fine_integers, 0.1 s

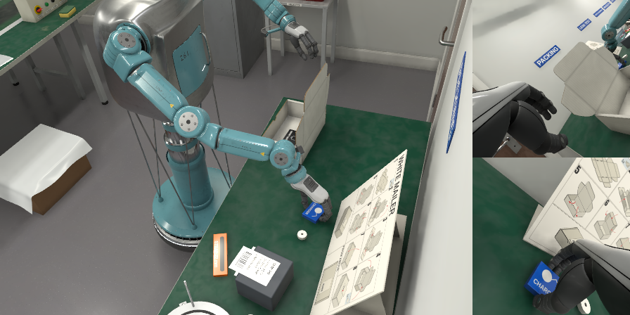R 680 -305 815, 0 0 -100, 96 -28 0, 45, tips 15 15 124, 21 75 125, 4 76 125. L 483 238 1001, 52 -25 -82, -68 46 -57, 39, tips 15 -20 124, 21 -74 125, 4 -73 126. Base. Camera 907 -1127 1880, -36 62 -69, 91 41 -10
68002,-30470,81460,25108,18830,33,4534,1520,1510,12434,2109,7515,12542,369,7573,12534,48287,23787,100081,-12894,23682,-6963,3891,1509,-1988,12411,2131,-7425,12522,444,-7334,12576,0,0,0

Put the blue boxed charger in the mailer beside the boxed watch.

67991,-30476,82023,25117,18837,8,3017,1614,3002,12245,2039,6431,12354,375,6973,12433,48297,23774,100059,-12895,23683,-6962,3901,1499,-2002,12411,2128,-7430,12519,446,-7340,12572,2,-13,-4
